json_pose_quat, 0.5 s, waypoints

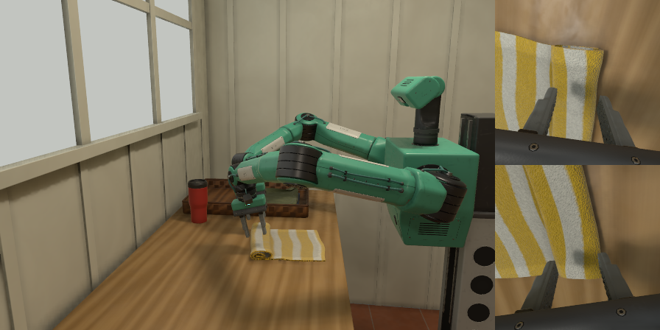R 617 -87 82, -21 0 -98, 98 5 -20, 48. L 593 76 80, -21 -1 -98, 98 5 -21, 48. Base. Camera 400 1331 585, 17 -96 -21, -99 -17 -1
{"right": {"position": [0.617, -0.087, 0.082], "rotation": [0.074, -0.685, -0.721, 0.072], "gripper": 0.048}, "left": {"position": [0.593, 0.076, 0.080], "rotation": [0.073, -0.686, -0.720, 0.076], "gripper": 0.048}, "base": [0.000, 0.000, 0.000]}

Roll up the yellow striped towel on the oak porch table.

{"right": {"position": [0.626, -0.086, 0.080], "rotation": [0.087, -0.683, -0.719, 0.091]}, "left": {"position": [0.602, 0.077, 0.077], "rotation": [0.087, -0.685, -0.717, 0.095]}}
